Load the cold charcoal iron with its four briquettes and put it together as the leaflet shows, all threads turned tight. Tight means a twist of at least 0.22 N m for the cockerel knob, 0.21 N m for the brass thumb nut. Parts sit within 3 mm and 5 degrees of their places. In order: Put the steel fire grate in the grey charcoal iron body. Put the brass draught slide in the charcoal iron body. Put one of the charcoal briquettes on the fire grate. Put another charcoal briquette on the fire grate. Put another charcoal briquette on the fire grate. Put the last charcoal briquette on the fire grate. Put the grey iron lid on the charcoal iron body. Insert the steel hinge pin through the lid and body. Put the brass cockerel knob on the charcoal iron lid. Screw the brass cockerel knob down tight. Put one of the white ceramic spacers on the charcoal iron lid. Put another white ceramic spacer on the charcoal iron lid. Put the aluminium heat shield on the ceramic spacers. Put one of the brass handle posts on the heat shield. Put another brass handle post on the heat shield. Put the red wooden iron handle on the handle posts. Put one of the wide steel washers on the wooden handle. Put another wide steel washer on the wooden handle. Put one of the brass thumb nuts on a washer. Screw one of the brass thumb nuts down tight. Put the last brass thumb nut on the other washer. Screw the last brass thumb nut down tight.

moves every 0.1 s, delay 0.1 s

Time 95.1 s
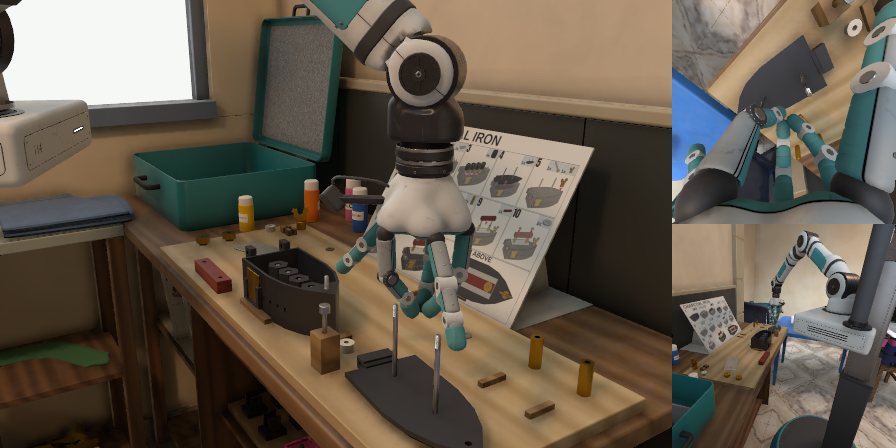C518 R523576410500600500589500545002t500493646i612464630m507508647r494507648l387463629e445454438

R495499498500501500500t500493500m502504499r497506499
R492500496500503500500t500489500m504508500r495508497
R493503496t500489500m506511500r497506496
R495508498500502500500t500489500m506510500r493511499
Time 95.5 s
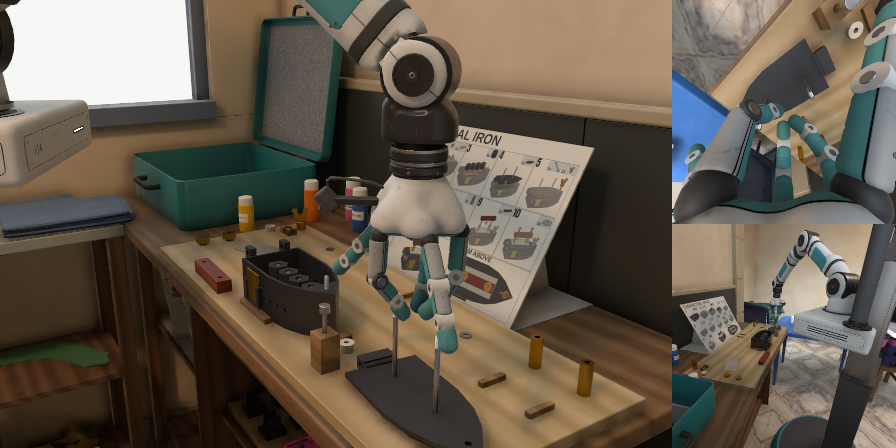C518 R521577409500600500590500543017t500482646i612464630m510514647r491512646l387463629e444454437

R497511499t500489500m507509499r492512500
R499511500t500489500m507509500r491513501
R499510500t500489500m507510500r492511501
R499511500t500489500m507510500r493510500
